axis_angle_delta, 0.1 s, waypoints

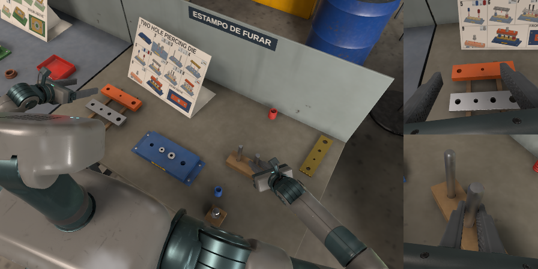R 535 -252 74, 59 50 -63, 64 -77 0, 19. L 568 476 206, 81 -12 -58, -15 -99 0, 100. Base. Camera -22 -252 1051, 52 20 -83, 34 -94 -1

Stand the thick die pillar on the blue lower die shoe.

right position: -0.6 -0.4 4.9; rotation: 0.18 -0.80 -0.57 1.0; gripper: 0.8
left position: 0.0 0.0 0.0
base: 0.0 0.0 0.0
